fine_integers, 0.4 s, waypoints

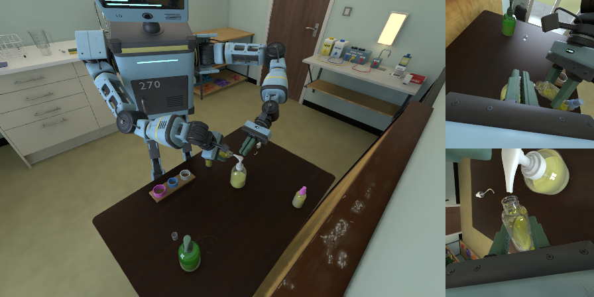R 483 192 936, -17 58 -80, 69 -50 -51, 33. L 556 246 1003, 46 -74 -49, -85 -53 0, 5. Base. Camera 1103 -60 1545, -71 28 -65, 34 94 4
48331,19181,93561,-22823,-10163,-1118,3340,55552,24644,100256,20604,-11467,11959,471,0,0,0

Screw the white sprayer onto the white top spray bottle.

48683,14099,94119,-21302,-14029,-3116,2549,50451,29961,98611,21265,-11204,11717,4371,-4,-10,-1
